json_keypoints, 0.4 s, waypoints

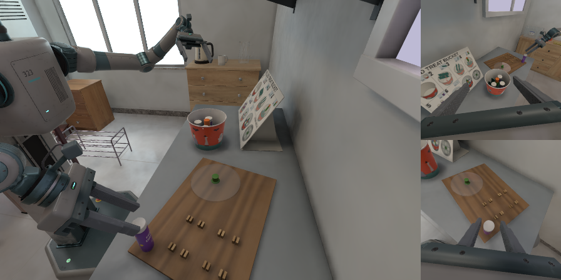R 502 -452 150, 57 14 -81, 24 -97 0, 54. L 691 269 353, 27 -81 -52, -89 -41 18, 128. Base. Camera 676 -727 544, 5 82 -57, 100 -8 -3
{"right": {"points": [433.3, -468.8, 247.0, 493.1, -416.2, 149.8, 510.8, -488.3, 150.1]}, "left": {"points": [658.7, 365.8, 415.7, 624.4, 238.3, 366.3, 756.7, 298.9, 339.7]}, "base": [0.0, 0.0, 0.000]}

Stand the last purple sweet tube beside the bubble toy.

{"right": {"points": [433.9, -465.4, 206.3, 493.7, -412.8, 109.1, 511.5, -485.0, 109.5]}, "left": {"points": [658.9, 365.9, 415.5, 624.6, 238.4, 366.0, 757.0, 299.0, 339.5]}, "base": [0.0, -0.1, 0.000]}
